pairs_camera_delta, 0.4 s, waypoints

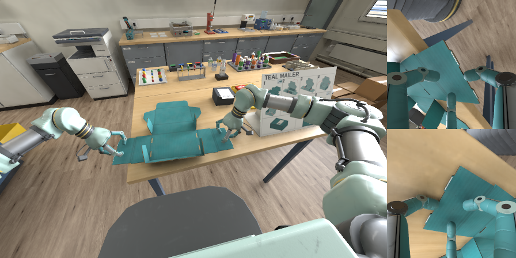R 155 41 660, -24 70 67, -96 -6 -28, 47, tips 0 -33 133, 26 15 132, -27 15 132. L -336 99 603, 46 56 69, -87 43 23, 47, tips 0 32 133, 26 -16 133, -27 -16 133. Base. Head -11 46. Camera 511, 0 -69 -72

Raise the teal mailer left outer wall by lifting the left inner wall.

R: position x=-1 y=-11 z=-12 rotation rx=-2.6 ry=-11.8 rz=+11.5 grip=-1 thumb thumb_x=+0 thumb_y=+2 thumb_z=+0 index index_x=+0 index_y=+0 index_z=+0 middle middle_x=+0 middle_y=+0 middle_z=+0 | L: position x=+2 y=-6 z=-6 grip=-1 thumb thumb_x=+0 thumb_y=-3 thumb_z=-1 index index_x=+0 index_y=+0 index_z=+0 middle middle_x=+0 middle_y=+0 middle_z=-1 | base forward=+0 left=+0 turn_left=+0.0
